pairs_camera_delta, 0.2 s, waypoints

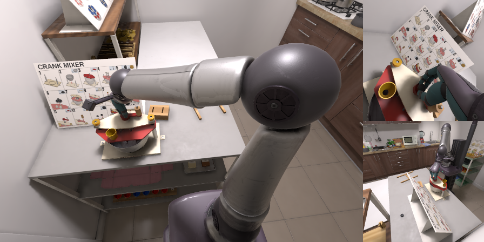R -227 -32 622, -1 62 79, -60 -63 49, 12, tips 16 34 124, 24 61 124, 5 60 124, -10 43 56, -22 41 51. Base. Camera 634, 0 -62 -78

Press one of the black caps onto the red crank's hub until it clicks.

position x=+0 y=+1 z=+0 rotation rx=-0.4 ry=+0.4 rz=-0.4 grip=-12 thumb thumb_x=+3 thumb_y=+30 thumb_z=-14 index index_x=-2 index_y=-14 index_z=-4 middle middle_x=+0 middle_y=-12 middle_z=-6 ring ring_x=+0 ring_y=-1 ring_z=+0 little little_x=+0 little_y=+0 little_z=+0 | base forward=+0 left=+0 turn_left=+0.0
